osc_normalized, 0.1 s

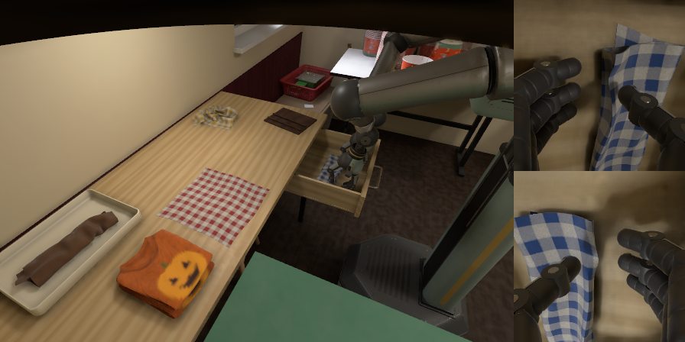R 378 -151 687, 21 -5 -98, -98 -2 -21, 32, tips 0 -26 145, 23 24 147, 0 24 146, -23 33 148. L 391 26 690, 22 5 -97, 97 -1 22, 32, tips 0 26 145, 23 -24 147, 0 -24 146, -23 -28 147. Base. Camera 326 924 1446, 33 -70 -64, -90 -43 1

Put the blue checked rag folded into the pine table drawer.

[0.014, 0.003, 0.057, 0.007, 0.014, -0.002, 0.42, 0.000, 0.000, 0.000, 0.000, 0.000, 0.000, 0.000, 0.000, 0.000, 0.000, -0.010, 0.000, 0.010, 0.002, 0.057, 0.001, 0.022, 0.013, 0.42, 0.000, 0.000, 0.000, 0.000, 0.000, 0.000, 0.000, 0.000, 0.000, 0.000, 0.000, 0.000, 0.000, 0.000, 0.000]
